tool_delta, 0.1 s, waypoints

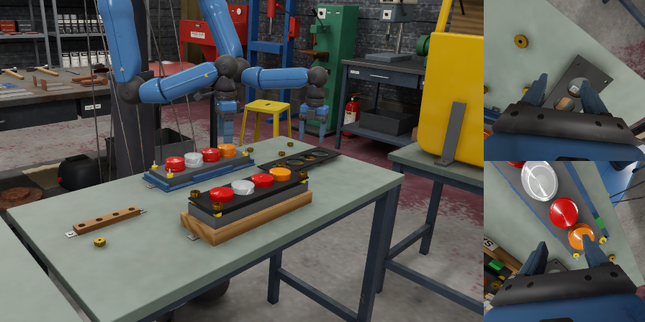R -42 409 1312, 0 100 0, -29 0 96, 67. L 274 459 1484, 0 100 0, 91 0 -42, 64. Base. Camera 525, 1 35 94, 100 -3 0

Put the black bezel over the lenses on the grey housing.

R454480505500501493516 L515521500499501511525 B500500500
